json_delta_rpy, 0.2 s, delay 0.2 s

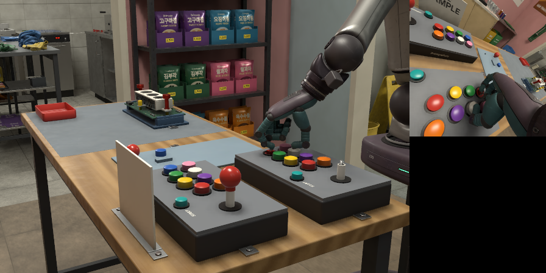R 520 100 54, 0 0 -100, 86 -52 0, 19, tips 16 23 104, 17 72 107, 6 43 74, -10 41 66, -22 39 60. Camera 1038 922 363, -36 -89 -28, -92 38 -1

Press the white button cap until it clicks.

{"arm": {"position": {"x": -0.1, "y": -0.3, "z": -0.2}, "grip": 0.23, "thumb": {"thumb_x": -0.2, "thumb_y": -1.0, "thumb_z": 1.0}}}
